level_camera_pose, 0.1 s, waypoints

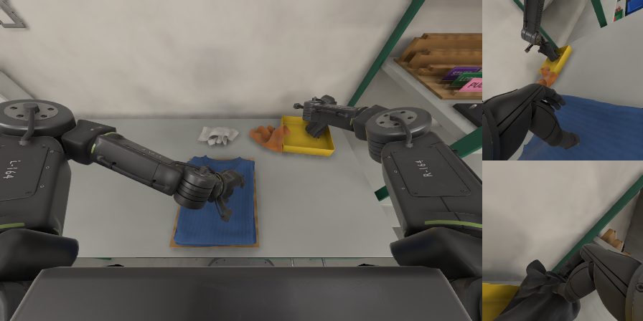R 376 469 623, 38 84 39, 59 -54 60, 3, tips 11 24 104, 18 39 104, 2 40 106, -11 39 102, -23 39 92. L -23 476 212, 0 100 0, -64 0 -77, 55, tips 13 -6 105, 18 -73 106, 3 -73 105, -11 -74 102, -23 -75 92. Base. Head 0 54. Camera 770, 0 82 58, 100 0 0
R594617406538584539559446560003t500500500i500500500m500500500r500500500l500500500 L494619303500600500436500423055t500500500i500500500m500500500r500500500l500500500 B500500500 E500500

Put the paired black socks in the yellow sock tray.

R588623401537586535563449559000t506532485i497483491m503488493r500499500 L494619303500600500436500423056t500501500r500501500l500501501 B501501500 E503499
